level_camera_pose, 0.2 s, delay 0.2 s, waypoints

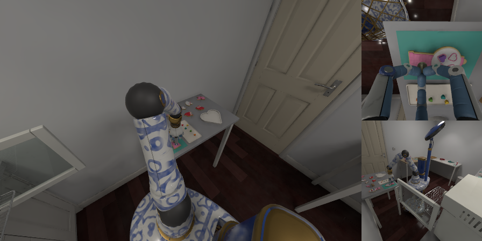R -31 639 500, -1 100 1, -9 -1 100, 4, tips 0 -11 133, 10 6 133, -6 4 131. Base. Head -58 43. Camera 678, 0 68 74, 100 0 0
R492660375499600501491499600004t500500500i500500500m500500500 B500500500 E500500

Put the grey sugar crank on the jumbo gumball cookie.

R493663375499600501491499600000t500503498i498496497m501500500 B500500499
